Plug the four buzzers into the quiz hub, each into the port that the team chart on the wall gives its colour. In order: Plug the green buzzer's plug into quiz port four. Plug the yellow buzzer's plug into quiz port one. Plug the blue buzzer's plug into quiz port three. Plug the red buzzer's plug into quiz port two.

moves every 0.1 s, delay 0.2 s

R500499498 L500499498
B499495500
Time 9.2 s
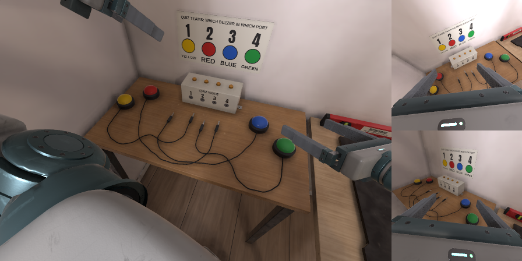C550 R572592332470539587595512527128e606638231 L466547375540567563580508440128e368496287

B496482500
B493467500
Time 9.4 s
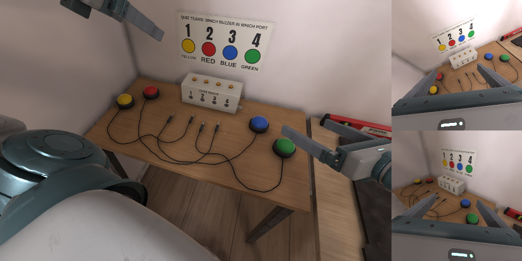C550 R572592332470539587595512527128e606638231 L466548375540567563580508440128e368496287

B491457501
B491455501
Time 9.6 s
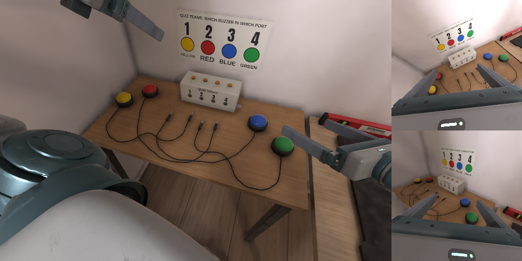C550 R573592331470540587596512527128e607638230 L467548374541567562580507440128e368496286

B493461500
B495476500
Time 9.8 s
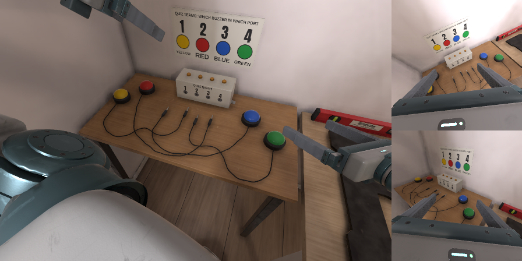C550 R573592331470539587595512527128e605638232 L467547374540567563580508440128e366496288

hold
hold
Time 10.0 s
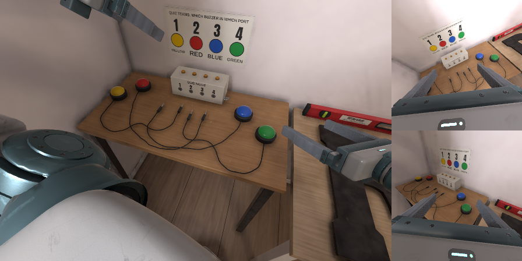C550 R572592332470539587595513527128e604638234 L466547375540567563580509440128e365496290

hold
hold
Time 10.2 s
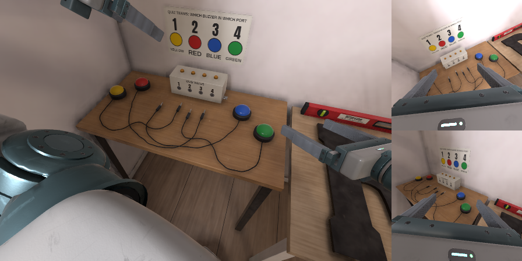C550 R572592333470539587595513527128e605638232 L466547375540567563580509440128e367496288

hold
R503499496
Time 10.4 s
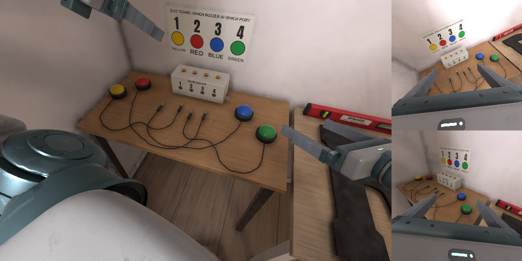C550 R573592332470540587595512527128e607638230 L466548375540567562580508440128e369496286

hold
hold
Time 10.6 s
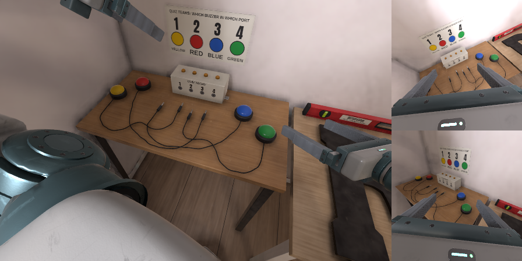C550 R572592332470539587595512527128e606638231 L466547374540567563580508440128e367496287

hold
hold
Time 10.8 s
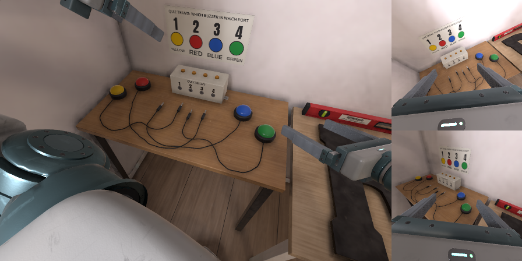C550 R572592332470539587595512527128e606638231 L466547375540567563580508440128e367496287

hold
L502505502499499500500e499507515
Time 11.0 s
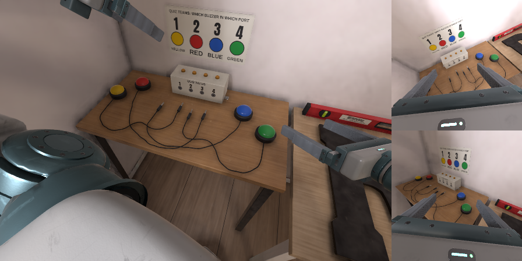C550 R572592332470539587595512527128e606638231 L466548375540567563580508440128e368496287

L504514508498498501497e498513529
L507526516496497501500e503510542
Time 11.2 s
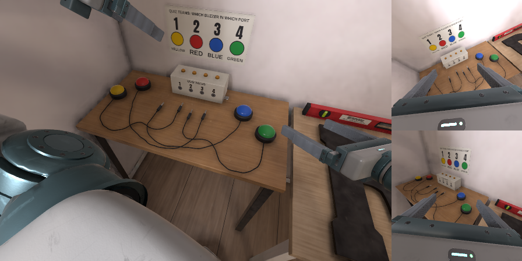C550 R572592332470539587595512527128e606638231 L466548375540567563580508440128e368496287

L510536522495495501486e511505549
L513544525494494502500
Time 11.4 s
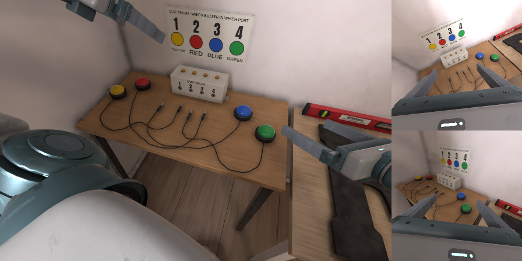C550 R572592332470539587595512527128e606638232 L467551377539568562581507441125e367498291

L515549526494494502487
L515552525494493502500
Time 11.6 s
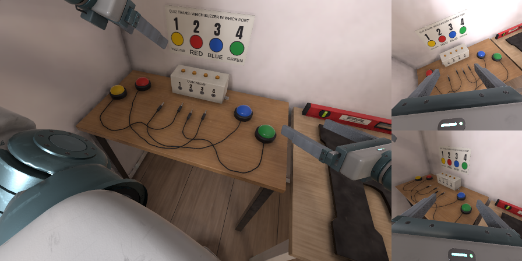C550 R572592332470539587595512527128e606638231 L469558381536571561582506444111e369499299

L515554524494493502487
L515555521494493502500e520534563
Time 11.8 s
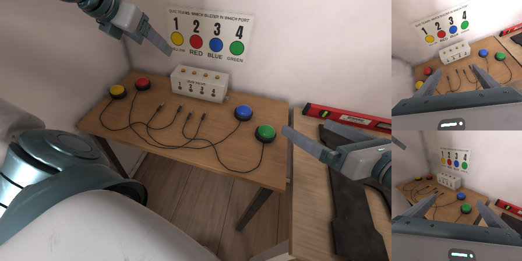C550 R572592332470539587595512527128e606638231 L471567386533574559584505446098e372500310

L515554519494494502486e519543559
L513548514494494501500e514552551
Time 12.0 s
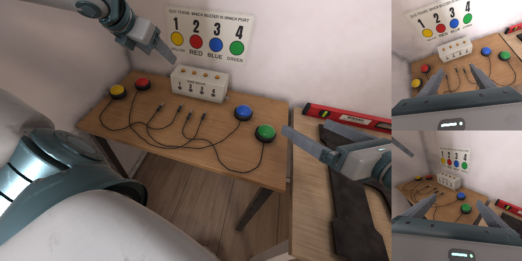C550 R572592332470539587595512527128e606638231 L474577391529577557587504450085e376504322

L511541509495495501500e510554541
L510535506496496501487e511543532
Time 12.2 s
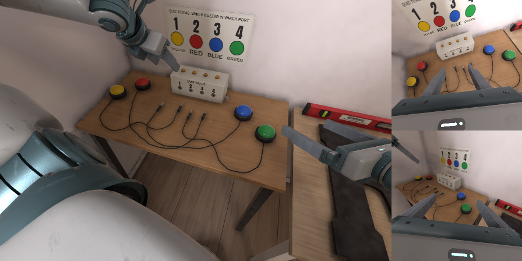C550 R572592332470539587595512527128e606638231 L477587394526579555588503453071e379511333

L509534503496496501500e517518525
L509535502496496501500e527492522
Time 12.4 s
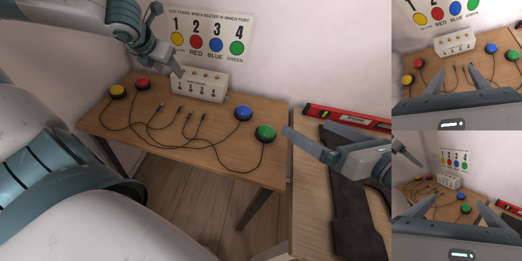C550 R572592332470539587595512527128e606638231 L479595396524581553590502456059e381521340

L511536500496496501500e533476521
L512539499496496501487e541470523
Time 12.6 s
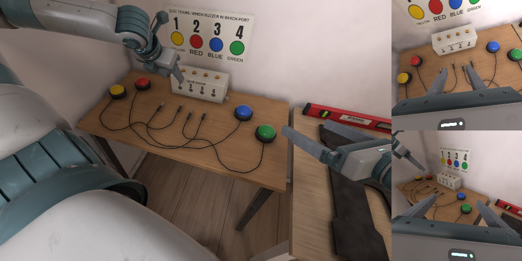C550 R572592332470539587595512527128e606638231 L481601397522583551591501459058e384525345

L513545498495495501500e551470527
L513551498494495501487e558481531
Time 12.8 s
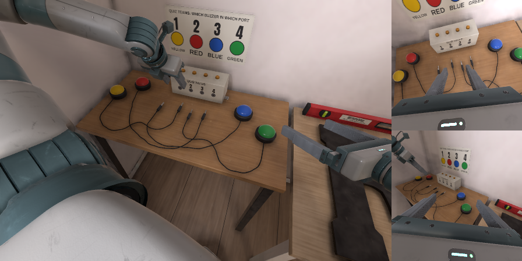C550 R572592332470539587596512527128e606638231 L482608398520585550592501461046e389521349

L514557499495496501500e551501533
L513558502497498500496
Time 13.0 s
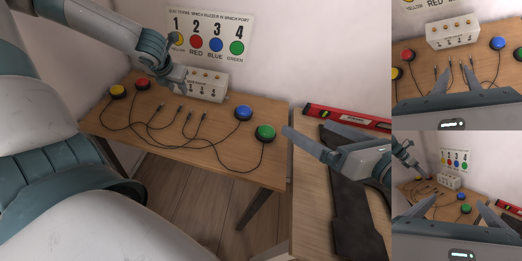C550 R572592332470539587596512527128e606638231 L485617398517586548593501464033e398516354

L511556504
L508549505
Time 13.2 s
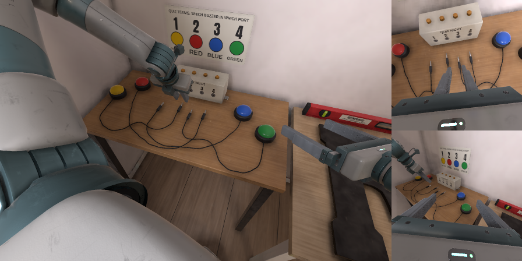C550 R572592332470539587596512527128e606638231 L487628398515588545594501467028e408514360

L505537505
L503525504
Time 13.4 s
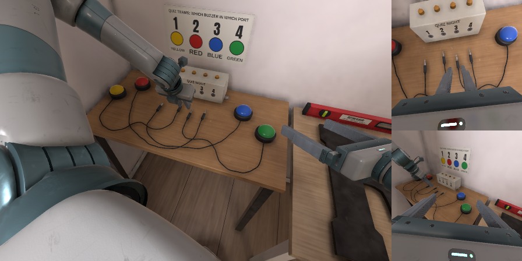C550 R572592332470539587595512527128e606638231 L489638399515588545594500467028e414520365

L502512502
hold
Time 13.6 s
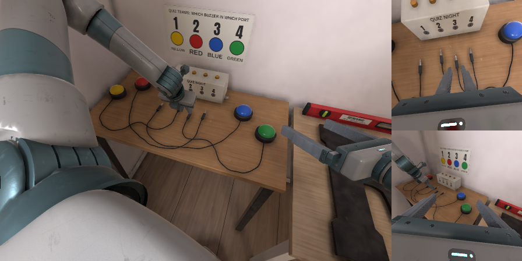C550 R572592331470539587595512527128e606638231 L490645400515588545594500467028e418525368

hold
hold
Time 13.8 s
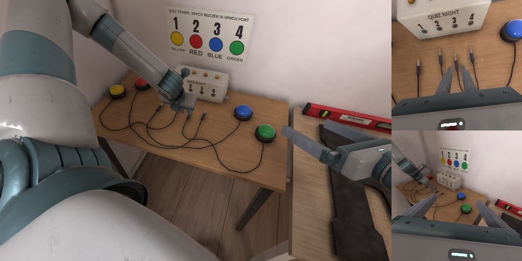C550 R572592331470539587595512527128e606638231 L490647401516588545594500467028e420527370

hold
hold
L500498498
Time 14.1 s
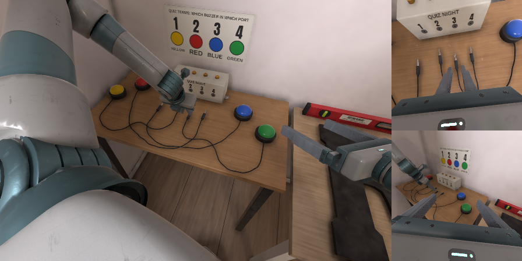C550 R572592332470539587595512527128e606638231 L490647401516588545594500467028e420527370

L500497498
hold
L500498498
hold
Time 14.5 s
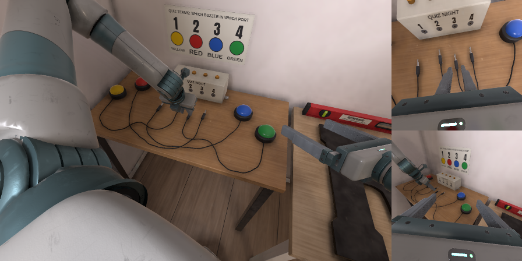C550 R572592332470539587595512527128e606638231 L490647401516588545594500467028e420527370

hold
L501506503500499500500
L503514508
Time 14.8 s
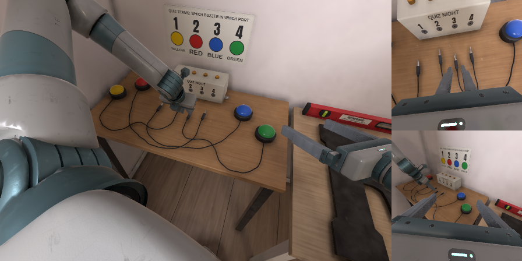C550 R572592332470539587595512527128e606638231 L490647400516588545594500467028e420527370

L504522513
L505525514500499500500
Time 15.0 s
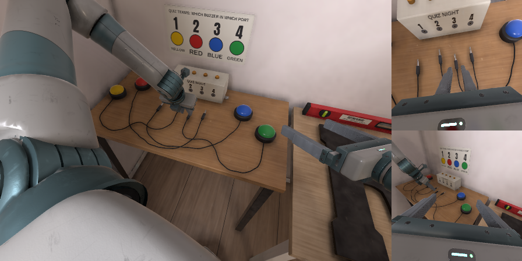C550 R572592332470539587595512527128e606638231 L490647401516588545594500467028e420527370

L504522511e522510509
L503516507e520505507
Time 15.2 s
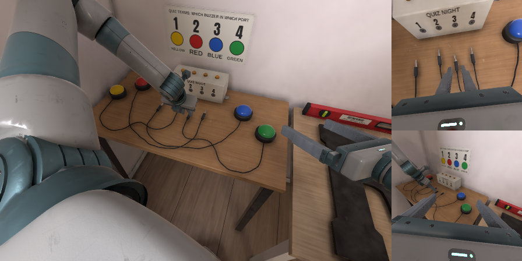C550 R572592332470539587595512527128e606638231 L491651403515588545595500468028e423529371

L502508503
L501502501
